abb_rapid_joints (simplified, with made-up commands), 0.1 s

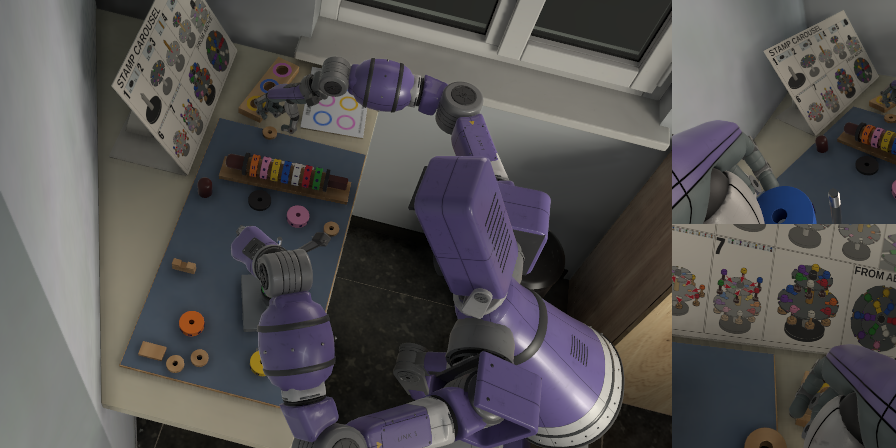R joints 123 74 -86 78 89 -48 31, 630 -453 31, 12 32 -94, 94 -35 0, 27, tips 16 18 106, 16 76 108, 6 44 74, -10 40 66. L joints 147 41 -71 96 104 -79 41, 521 47 290, -16 -30 -94, -88 47 0, 32, tips 15 -15 110, 15 -78 110, 7 -44 63, -10 -42 56. Torso joints 243. Base. Camera 390 740 1539, 2 -54 -84, -97 -21 12
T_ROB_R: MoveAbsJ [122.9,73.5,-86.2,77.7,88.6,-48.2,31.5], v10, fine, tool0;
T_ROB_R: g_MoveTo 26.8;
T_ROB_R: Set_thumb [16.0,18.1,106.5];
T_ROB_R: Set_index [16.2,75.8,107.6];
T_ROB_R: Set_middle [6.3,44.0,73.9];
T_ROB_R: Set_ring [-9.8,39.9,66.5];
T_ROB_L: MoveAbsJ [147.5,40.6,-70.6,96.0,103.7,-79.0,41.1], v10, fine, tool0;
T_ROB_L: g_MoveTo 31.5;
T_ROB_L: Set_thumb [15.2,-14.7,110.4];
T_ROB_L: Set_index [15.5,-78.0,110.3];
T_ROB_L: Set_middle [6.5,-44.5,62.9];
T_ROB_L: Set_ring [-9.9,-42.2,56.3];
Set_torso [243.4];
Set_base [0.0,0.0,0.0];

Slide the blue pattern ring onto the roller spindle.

T_ROB_R: MoveAbsJ [123.0,73.5,-86.2,77.7,88.6,-48.2,31.5], v10, fine, tool0;
T_ROB_R: g_MoveTo 27.3;
T_ROB_R: Set_thumb [16.7,17.7,106.8];
T_ROB_R: Set_index [16.2,76.2,107.5];
T_ROB_R: Set_middle [6.3,44.1,74.0];
T_ROB_R: Set_ring [-9.8,39.9,66.6];
T_ROB_L: MoveAbsJ [148.5,36.3,-71.0,96.9,102.0,-78.1,46.5], v300, fine, tool0;
T_ROB_L: g_MoveTo 16.3;
T_ROB_L: Set_thumb [16.1,-22.8,109.0];
T_ROB_L: Set_index [16.4,-70.5,108.7];
T_ROB_L: Set_middle [6.5,-44.0,63.6];
T_ROB_L: Set_ring [-9.8,-41.4,56.8];
Set_base [-0.2,0.2,0.0];
